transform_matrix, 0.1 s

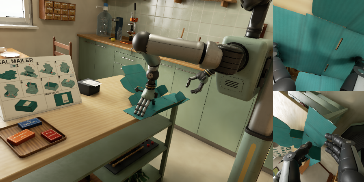R 398 -249 913, 45 41 -79, -71 -38 -60, 34, tips 0 -27 145, 23 26 146, 0 25 146, -23 26 146. L 479 146 818, 1 2 -100, 19 -98 -2, 126, tips 0 102 125, 23 -102 128, 0 -103 128, -23 -103 128. Base. Camera -185 1118 1380, 58 -74 -35, -75 -65 12
right matrix: 0.545 -0.705 0.453 0.398 -0.830 -0.381 0.407 -0.249 -0.114 -0.598 -0.794 0.913; gripper: 0.034; thumb: 0.000 -0.027 0.145; index: 0.023 0.026 0.146; middle: 0.000 0.025 0.146; ring: -0.023 0.026 0.146
left matrix: 0.982 0.187 0.011 0.479 0.187 -0.982 0.018 0.146 0.014 -0.015 -1.000 0.818; gripper: 0.126; thumb: 0.000 0.102 0.125; index: 0.023 -0.102 0.128; middle: 0.000 -0.103 0.128; ring: -0.023 -0.103 0.128
base: 0.000 0.000 0.000

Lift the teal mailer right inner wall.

right matrix: 0.633 -0.535 0.560 0.380 -0.772 -0.384 0.506 -0.278 -0.056 -0.753 -0.656 0.893; gripper: 0.025; thumb: 0.000 -0.018 0.142; index: 0.023 0.022 0.145; middle: 0.000 0.021 0.145; ring: -0.023 0.022 0.145
left matrix: 0.983 0.182 0.000 0.477 0.182 -0.982 0.052 0.148 0.010 -0.051 -0.999 0.810; thumb: 0.000 0.094 0.133; index: 0.023 -0.103 0.128
